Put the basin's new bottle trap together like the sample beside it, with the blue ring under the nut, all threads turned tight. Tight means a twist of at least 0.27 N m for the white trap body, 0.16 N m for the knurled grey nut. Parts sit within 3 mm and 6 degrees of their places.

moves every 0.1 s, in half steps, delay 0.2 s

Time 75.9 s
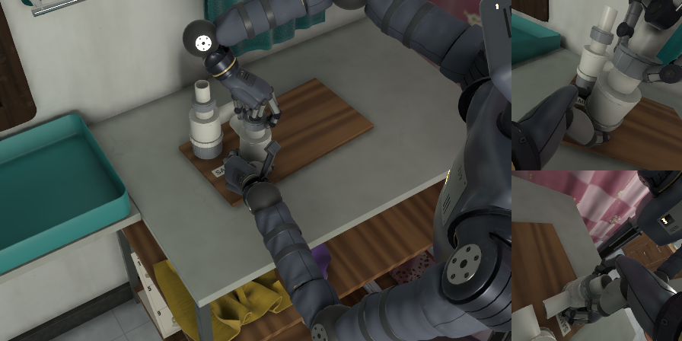C548 R502748514500600500591500458045t515516624i524576625m506576625r490542556l478542551e551682537 L501782514538557573589500454062t516492625i524414625m506414625r490457556l478458551e535762393

R500500500499604503500
R500500500501604502500t503525495i498487498m500487497
R502500499500604500500t500502500i500499500m500499500
R502500499498584501500t500499500i500501500m500501500
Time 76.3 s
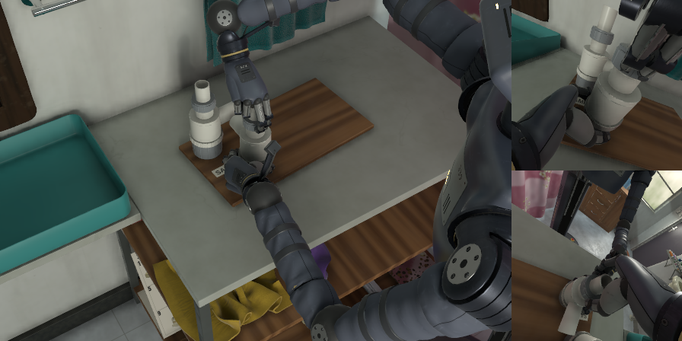C548 R502748514500600500533500406045t515516624i524576625m506576625r490542556l478542551e564682549 L501782514538557573589500454062t516492625i524414625m506414625r490457556l478458551e535762393

R502500499499542503500t500498500i500502500m500502500
R500500500501512502500t501497500i500504500m500503500
Rt501493500i500507500m500506500r500499502l500499501
R500500500502480499500i500508500m500508500r500500504l501498503
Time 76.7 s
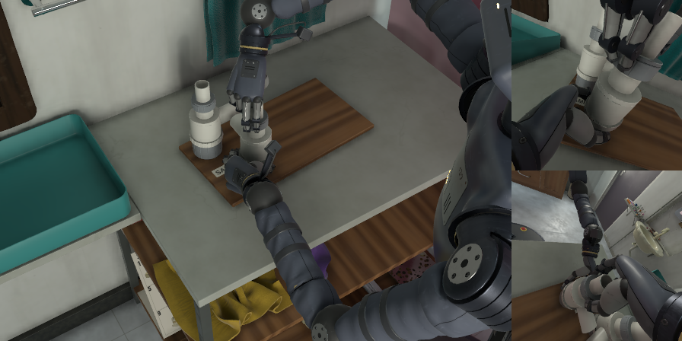C548 R502748514500600499476499403050t514513624i524578625m506578626r490542556l478542551e578681556 L501782514538557573589500454062t516491625i524414625m506414625r490457556l478458551e535762393

R502500499502438499500t500497500i500504500m500504500r500499503l501498506
R499502498500406500500t500501500r500499506l500500504e424508460
R499502498500394500500l500500502
R499500498500394500500r500500504l500500502
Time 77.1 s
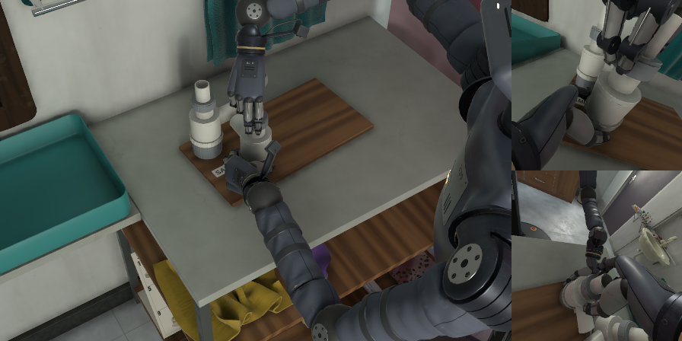C548 R502748515500600500495500400064t515507625i524586625m506585626r490541560l479540554e574682554 L501782514538557573589500454062t516491625i524414625m506414625r490457556l478458551e535762393

R501498497500394500500r500500502
R502498499502394499500r500500502l500500502
R500500500502394499500e449490446
R500500500502394499500
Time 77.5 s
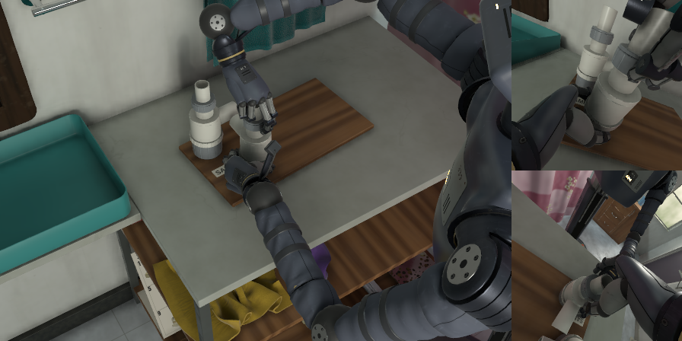C548 R502748514499600500560500420062t515508625i524585625m506585626r490540564l478540557e557684543 L501782514538557573589500454062t516492625i524414625m506414625r490457556l478458551e535762393

R500498500502394499500
R500498500502394499500l501499501e482466468
R500500500502394499500
R502498499502396499500e504466492
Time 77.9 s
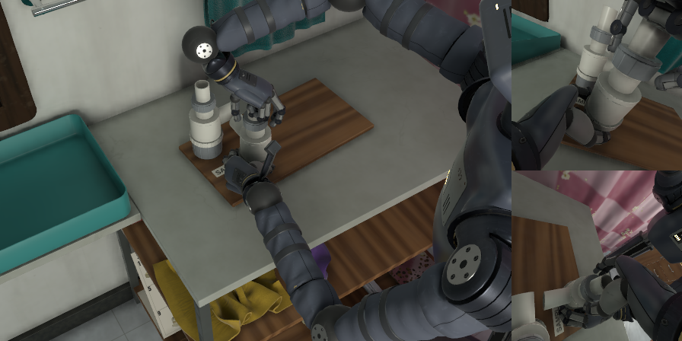C548 R502748514500600499600500498062t515508625i524585625m506585626r490540566l478540559e548681534 L501782514538557573589500454062t516492625i524414625m506414625r490457556l478458551e535762393

R502500499500396500500
R501500502500396500500e522468513
R501500502500396500500
R500498500500396500500
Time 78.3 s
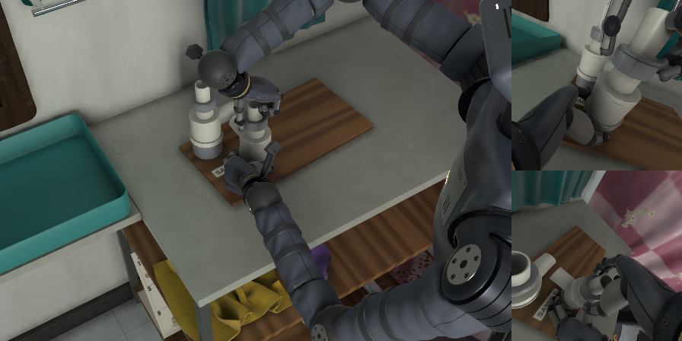C548 R502748514500600500578500563062t515508625i524585625m506585626r490540566l479539560e549674532 L501782513538557573589500454062t516492625i524414625m506414625r490457556l478458551e535762393

R500500500500398500500
R500500500500398500500
R500498500500396500500
R500498500500396500500 Lt502455488i499523497m499522496
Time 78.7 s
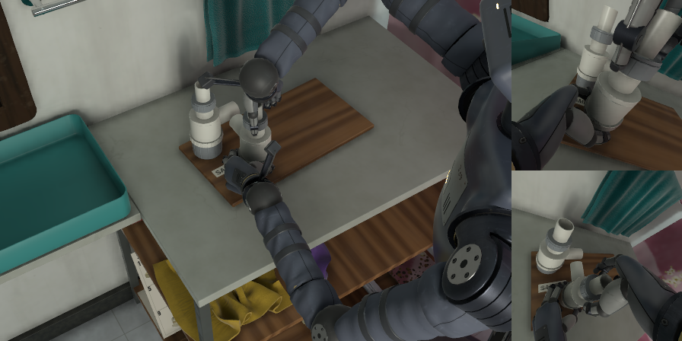C548 R502748515500600500499500600062t515508625i524585625m506585626r490540566l479539560e557669539 L501782513538557573589500454062t516492625i524414625m506414625r490457556l478458551e535762393

R500500500500396500500e587524564
R500500500498396501500t500505500i500495500m500495500e593546564
R500500500498396501500
R499500503501416502500i500495500m500494500
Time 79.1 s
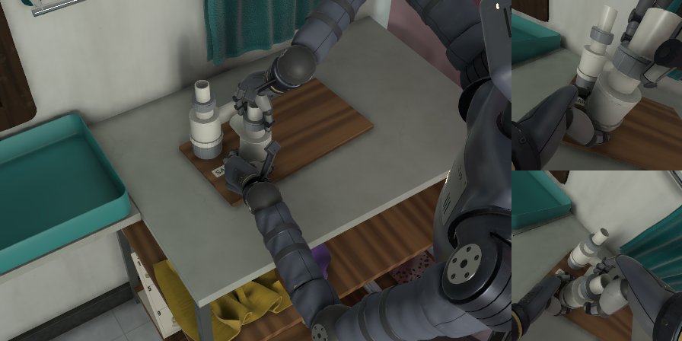C548 R502748514501600500428500569062t515508625i524585625m506585626r490540566l479539560e573670551 L501782514538557573589500454062t515491625i525414625m506414625r490457556l478458551e535762393

R499498503501458502500t500504500i500495500m500494500
Rt500504500i500495500m500494500
Rt500499500i500495500m500499499
Rt500506499i499497499m500496498
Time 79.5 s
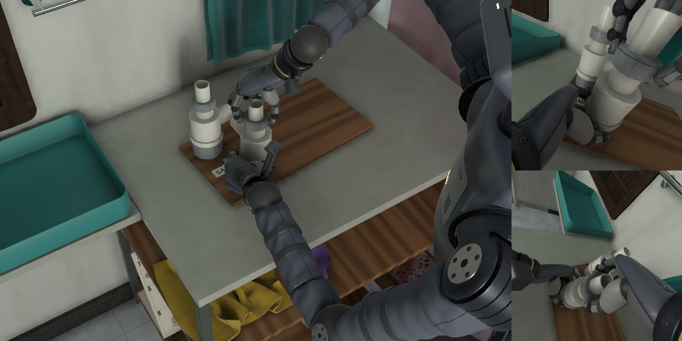C548 R502748515500600501402500518051t515513625i524579626m506579626r490540566l479539560e587677559 L501782514538557573589500454062t515491625i525415625m506414625r490457556l478458551e535762393

Rt501523496i498490499m500489497r500500498l500501498
Rt503539489i498483496m500482494r500500497l501500497
R498500501500520500500t504542486i498480495m500479493l501500497e487516498
R500500500500562500500t504543486i498478495m500477493r500500497l501500497
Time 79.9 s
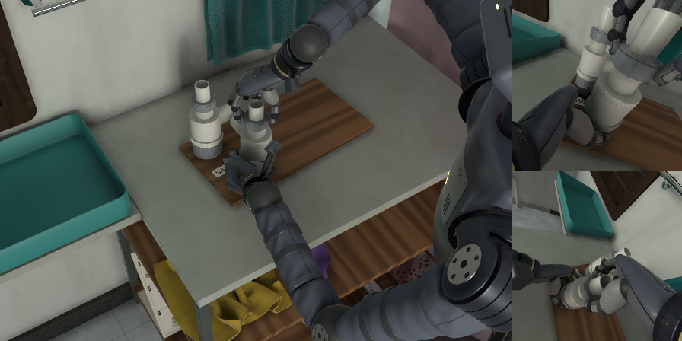C548 R502748515500600500402500518048t515514624i524577625m506577625r490540566l479539559e587677559 L501782514538557573589500454062t515491625i525415625m506414625r490457556l478458551e535762393

R500500500500594500500r500500497
R499500498500604500500r500500497l500500498
R499500498500606500500r500500497l500500498
R500500500502606499500e414488444
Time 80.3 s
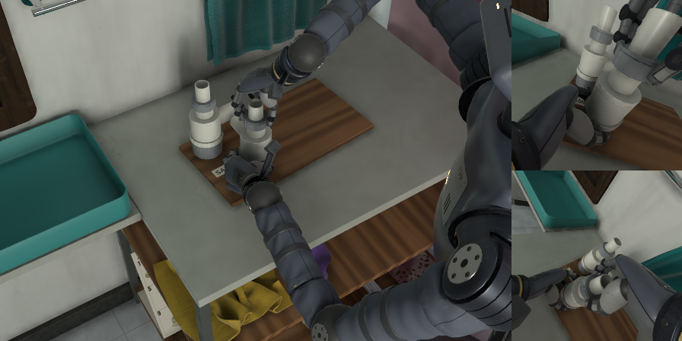C548 R502748515500600500417500555045t514516624i525576625m507576625r490540562l479539555e579678556 L501782514538557573589500454062t515491625i525414625m506414625r490457556l478458551e535762393

R500500500501606497500r500501497l500501498 Lt504456488i498523497
R500500500501606497500e434500447
R502502499500606500500e443484442
R502500499500604500500t506543485r499501499l500501499e453482447
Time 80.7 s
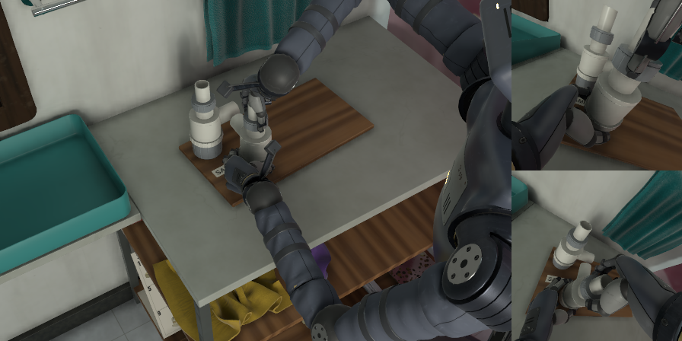C548 R502748515500600499481501598045t514515624i525575625m507576626r491540559l479540553e561676545 L501782514538557573589500454062t515491625i525414625m506414625r490457556l478458551e535762393

R502500499501604497500e461486452
R500500500501604497500
R500500500500604500500t506543485r500501499l500501499
R500500500500604500500e490522495
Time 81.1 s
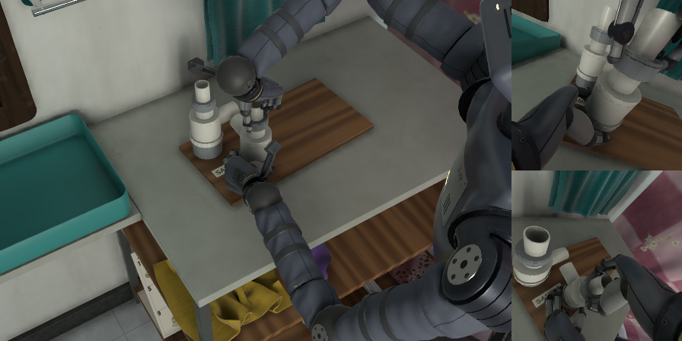C548 R502748515500600500558500582045t514516624i525576625m507576626r490541557l478541552e550674534 L501782514538557573589500454062t515492624i525415625m506414625r490457556l478458551e535762393

R500500500500604500500
R502500499500604500500
R502500499500604500500
R500500500500604500500
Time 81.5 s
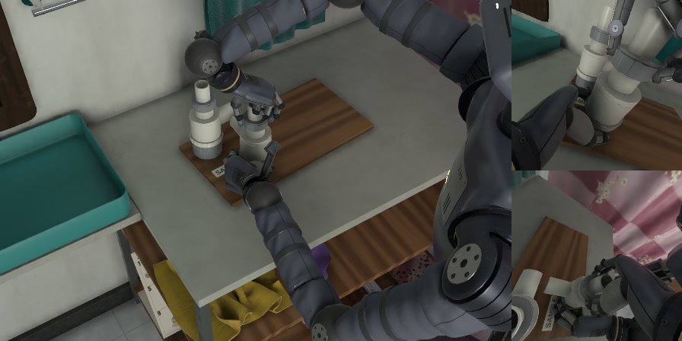C548 R502748514500600500599500516045t515516624i525576626m507576626r490542556l478542551e547678532 L501782514538557573589500454062t516492624i525414625m506414626r490457556l478458551e535762393

R500500500500604500500
R501500502500604500500
R503500501500604500500
R502500499501604502500t507542485i497478494r500501500
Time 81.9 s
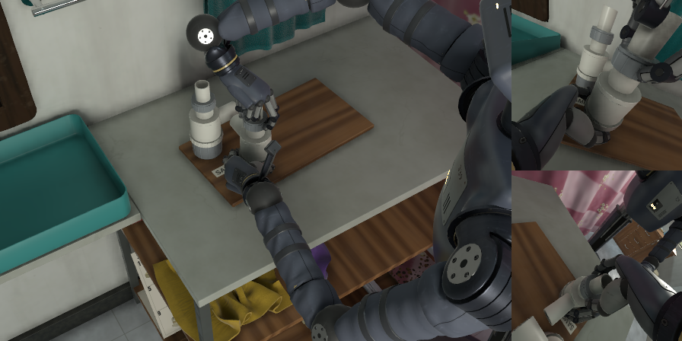C548 R502748514500600500581500441045t515516624i525576626m507576626r490542556l478542551e553682540 L501782514538557573589500454062t516492624i525415625m506414625r490457556l478458551e535762393

R500500500501606502500t504525495i498487498m499487497
R500500500499606503500t500502500i500499500m500499500r500499500e585484548
R502500499499584503500t499499500i500501500m500501500r500499500
R504500499499542503500t499498500i500503500m501503500
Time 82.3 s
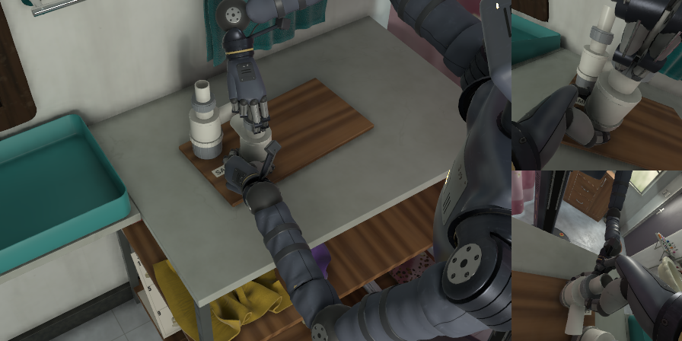C548 R502748514501600501524501403045t516516624i525576625m507576626r490543556l478542551e568681551 L501782514538557573589500454062t516492624i525415625m506414625r490457556l478458551e535762393

Rt500497500i500503500m500503500
R499500498500500500500t501494500i499507500m500506500r500500502l500499501
R500500500500480500500t501493500m500508500r500499504l500498504
R500500500500438500500t500497500m500504500r500499503l501497504
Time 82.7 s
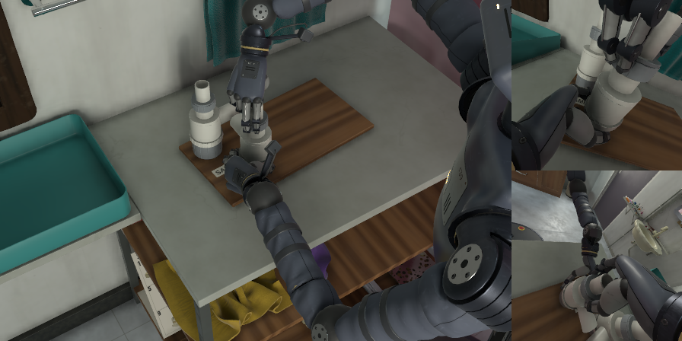C548 R502748514500600500475500403051t514513625i525579626m507579626r490542556l478542551e578679556 L501782514538557573589500454062t516492624i525415625m506414625r490457556l478458551e535762393

R500502500502406499500r500499506l501499505
R499500498502396499500t500501500i499500500
R501500496500394500500t500501500m499499499r500500504l500500503
R501500497500394500500t500501500e428500441
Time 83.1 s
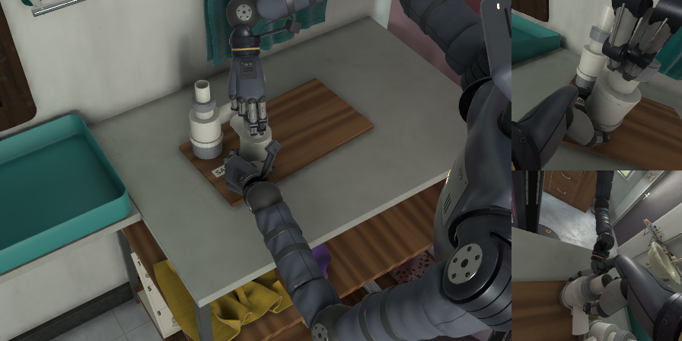C548 R502748515500600500505500400063t515507625i524585626m507586626r490541560l478539554e569681552 L501782514538557573589500454062t516492624i525415625m506414625r490457556l478458551e535762393

R502500499500394500500r500500502l500500502
R500498500502394499500
R500500500502394499500
R500498500502394499500
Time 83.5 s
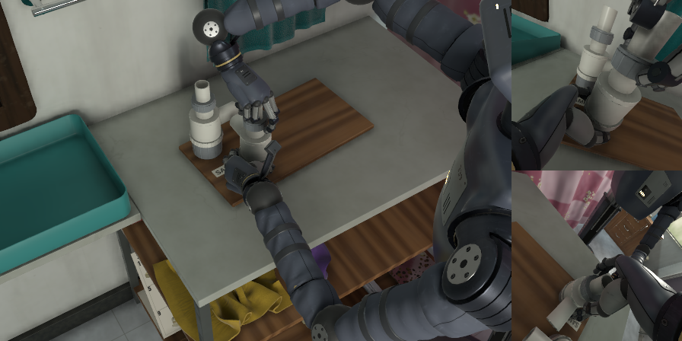C548 R502748514499600499581500442062t515508625i524585626m506585625r490540565l478539558e554682540 L501782514538557573589500454062t516492624i525415625m506414626r490457556l478458551e535762393

R500498500502394499500e487476475
R500498500503396501500
R500500500500396500500
R501500502500396500500
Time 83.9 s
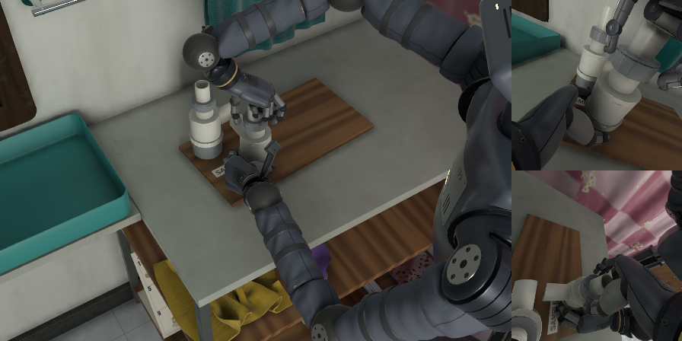C548 R502748514500600500598500518062t515508625i523585626m506585625r490540566l478539559e547680533 L501782514538557573589500454062t516492624i525415625m506414626r490457556l478458551e535762393

R501500502500396500500e523470515
R500498500500396500500
R500498500502396499500
R500500500500398500500
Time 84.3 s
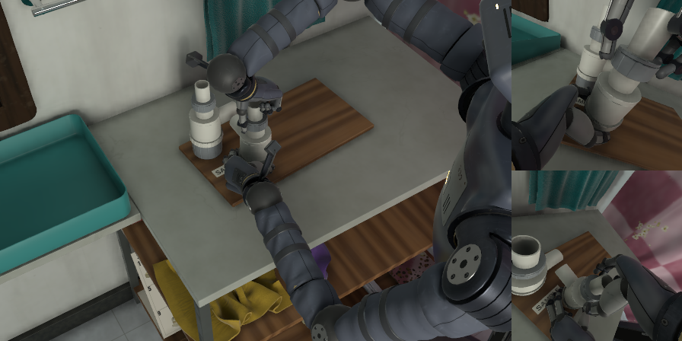C548 R502748515500600499556501583062t515508625i523585626m506585625r490540566l478539559e550674534 L501782514538557573589500454062t516492624i525415625m506414626r490457556l478458551e535762393

R500500500500398500500e556482543
R500500500500396500500
R500498500500396500500
R500500500500396500500e585526563
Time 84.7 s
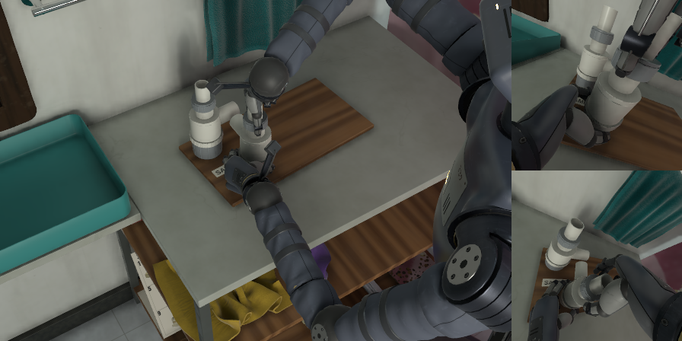C548 R502748515500600500480500598062t515508625i523585626m506585625r490540566l478539559e560670542 L501782514538557573589500454062t516492624i525415625m506414625r490457556l478458551e535762393

R500500500500396500500t500504500i500496500m500495500
R501500502498396501500
R501500502499416503500t500504500i500496500m500495500
R499498503499458503500t500504500i500495500m500495500
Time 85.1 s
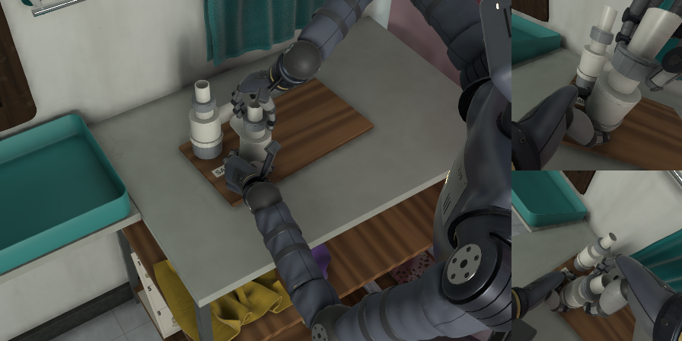C548 R502748514501600500416501554060t515509625i523584626m506584625r490540566l478539559e578673554 L501782514538557573589500454062t516492624i525415625m506414625r490457556l478458551e535762393

Rt500504500i500495500m501500500
Rt500504500i500495500
R500500500500522500500t500506499i500497499m500497499e486508497
R500502500500566500500t502522496i499489498m499488497r500500498l501500498
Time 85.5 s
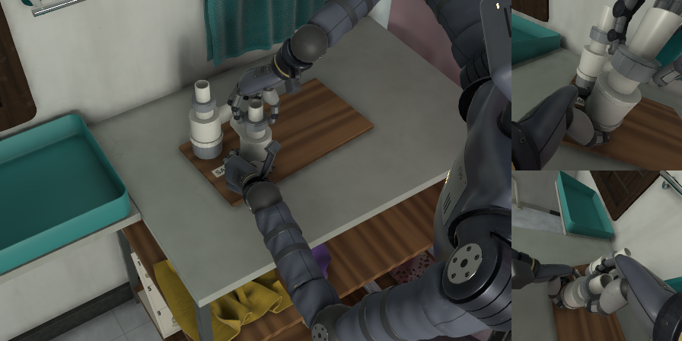C548 R502748515500600500402500518050t515513625i524579626m506579625r490540566l478539559e587676559 L501782514538557573589500454062t516492624i525415625m506414625r490457556l478458551e535762393

R500502500499598498500t504537490i498482496m499481495r500500497
R499500498500608500500t505541487i498479495m500480494l501500497
R499500498502610499500t505542486i498477495m500479494r500500497
R500500500502612499500r500500497l500500498e410490439
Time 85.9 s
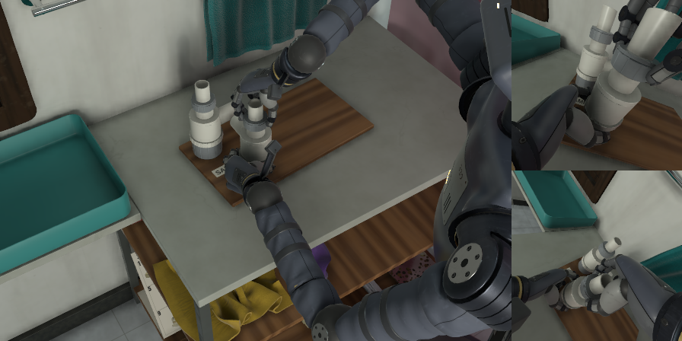C548 R502748515500600499418501557046t514516624i524577625m506577625r490540564l479540558e578676555 L501782514538557573589500454062t516492624i525414625m506414626r490457556l478458551e535762393

R500500500500612500500l500500498
R500500500500610500500t505542485r500500497l500500498e433504445
R502500499501610497500e442498445
R502500499501612497500t506542485r500501497l500501498e451490446
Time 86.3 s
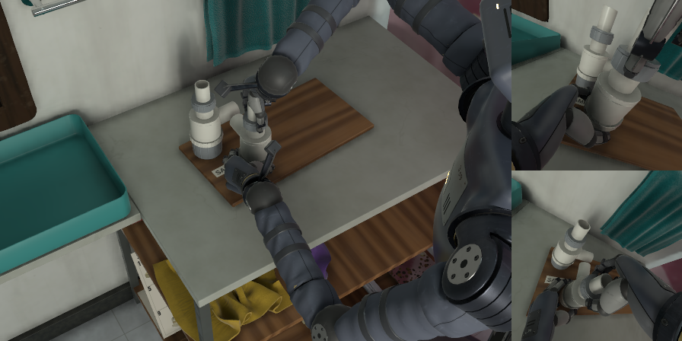C548 R502748515499600499486501599045t514516624i525576625m506576625r490540561l479540555e560675544 L501782514538557573589500454062t516492624i525414625m506414626r490457556l478458551e535762393

R500500500500612500500
R500500500500610500500
R500500500499608498500i496477494m499479493r499501499l500501499
R500500500500608500500
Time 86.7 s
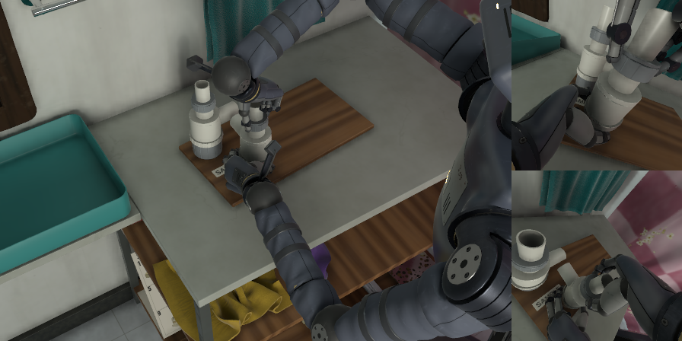C548 R502748514499600500565500576045t514517624i525577626m506577625r491541558l479540553e549675534 L501782513538557573589500454062t516492624i525414625m506414626r490457556l478458551e535762393

R500500500500608500500
R503500501500608500500r500501499l500501499
R503500501500608500500
R502500499500608500500
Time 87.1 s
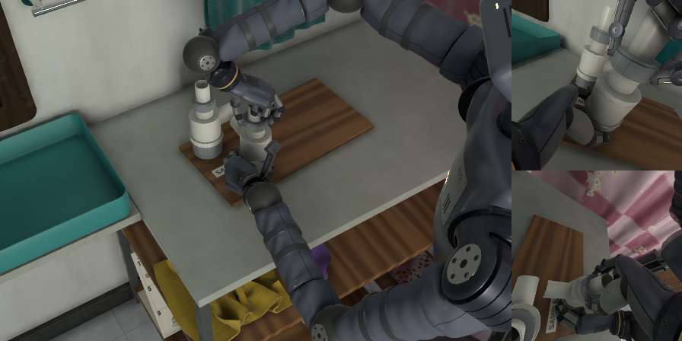C548 R502748514500600500600500504045t515516624i523577625m505576625r490542557l478541552e548682534 L501782514538557573589500454062t515492624i525415625m506414626r490457556l478458551e535762393

R500500500500610500500
R500500500500610500500e567494556
R502500499501608502500
R502500499499608503500
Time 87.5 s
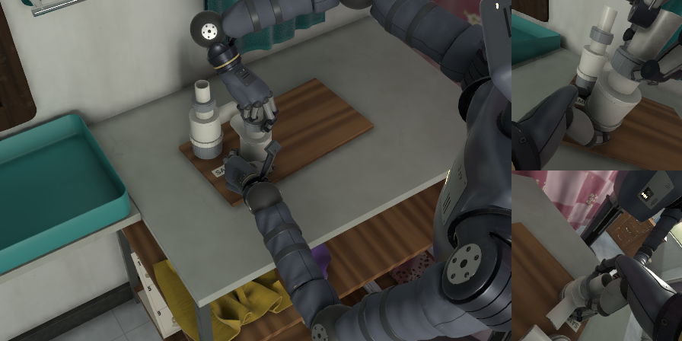C548 R502748514500600501570500429045t515516624i523577625m505576625r490542556l478542551e556685543 L501782514538557573589500454062t515492624i525415625m506414626r490457556l478458551e535762393

R500500500499590503500
R500500500499546503500
Rt512542486m500478493r500501500
R497498499500504500500
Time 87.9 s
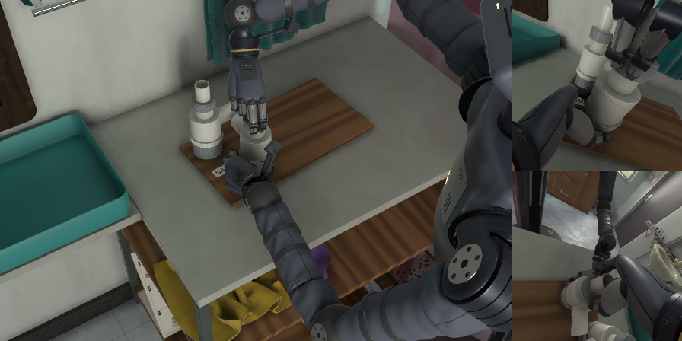C548 R502748514501600500501500400045t509517624i524576625m506577625r490542556l478542551e572683554 L501782514538557572588500453062t515491624i525414625m506414626r490457556l478458551e535762393

Rt515542485
R500500500 Lt506456489i497524497m499523495
R500500500500520500500
R498500501500558500500t515542485i496477494
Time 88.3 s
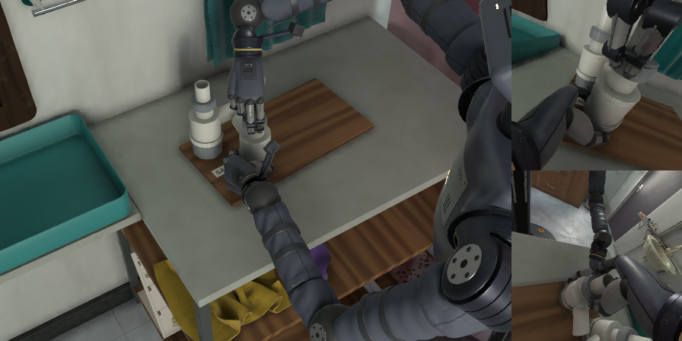C548 R502748514500600500496500400045t509517624i525576625m507577625r490543556l478542551e573683555 L501782514539557572588500453062t515491624i525414625m506414626r490457556l478458551e534762393

R500500500501570502500
R500498500501542502500t517542485
R498498501
R496500501500506500500t521543485m498477492
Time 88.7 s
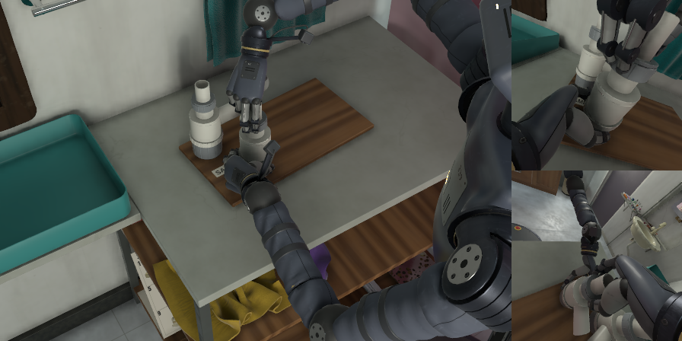C548 R502748514500600500466500406045t508517624i525576625m507577625r490543556l478542551e581682557 L501782514539557572588500452062t514491624i524414626m506414626r490457556l478458551e534761393

hold
R499500503500502500500t514525495i497487498m499487497
R497500503500500500500t501502500i500499500m500499500
R496500501500500500500t500499500i500501500m500501500
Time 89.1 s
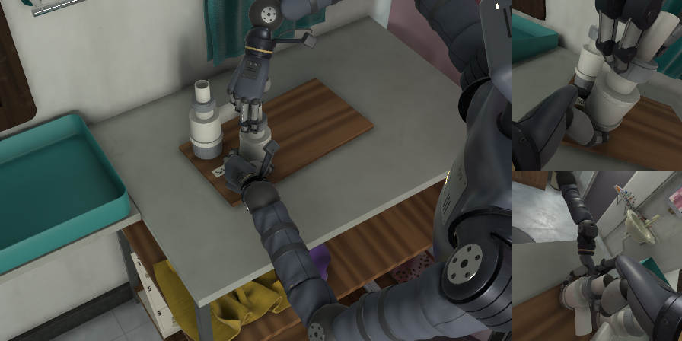C548 R502748514500600500462500408044t507517624i525575625m507577625r490543556l478542551e582682558 L501782514540557572588499452062t514491624i524414626m506414626r490457556l478458551e534761393

Rt500498500i499503500m500502500
Rt501497500i499503500m500503500 Lt503474496i499514499m500513497
Rt503492500i499507500m500507500r500499502l500499501 Lt499497500i500501500m500501500
Rt506488500i499512500m499512500r500498503l500499502 Lt499501500i500499500m500498500
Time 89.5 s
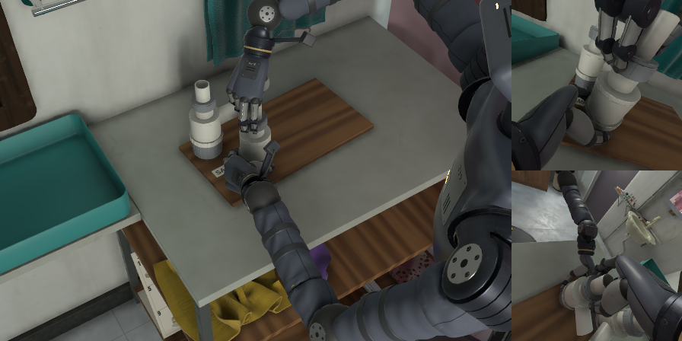C548 R501748514500600500463500407049t505514624i525578626m508579626r490543556l478542551e581682558 L501782514539557572588500453062t516491624i524414626m506414626r490457556l478458551e534762393

Rt507492501i499508500m499508500r500497504l501498505 Lt499502500i500497500m500497500
Rt505497501m499502500r500499506l500499503 Lt499502500i500496500m500496500
Rt503501501r500500504l501498505 Lt499508499i500493500m500493500r500501502l500501501
R500498500500498500500r500500502 Lt500513499i500488500m500488500r500502504l500501504
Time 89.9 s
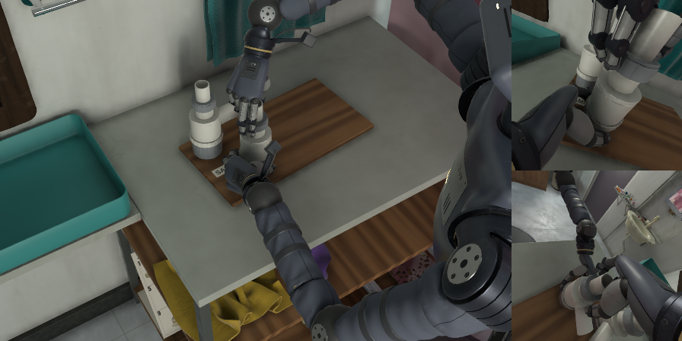C548 R502748514500600500463500407068t510505624i524587626m507589626r490542558l478541552e581682558 L501782514538557573589500454067t516494624i524412625m506412626r490457556l478458551e535762393

Rt502501500r500500502 Lt500509500i500492500m500493500r500503505l500501503
Rl500500502 Lt500503500i500498499m500498499r500501506l501501505
Rr500500502 Li500503500l500500503
R502496499r500500502 Lr500499503l500500503
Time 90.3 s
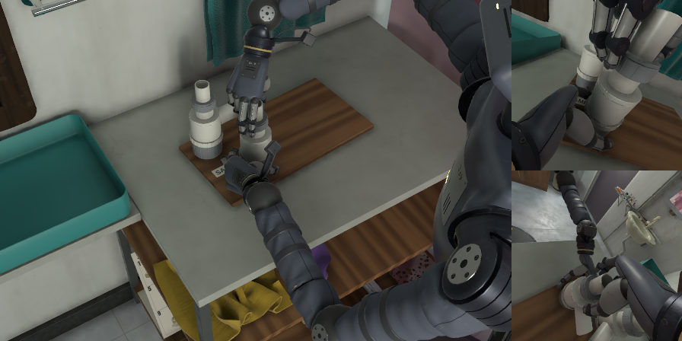C548 R502748514500600500463500407069t514505625i524588626m507588626r490541563l479539558e581682558 L501782514538557573589500454087t515504624i524401626m506402626r490458559l478459553e535762393

R502490499e501486497 Lr500500502
R500476500e501484497 Lr500500502l500500502
R499458498 Lt500499501
R500444500 Lr500501501
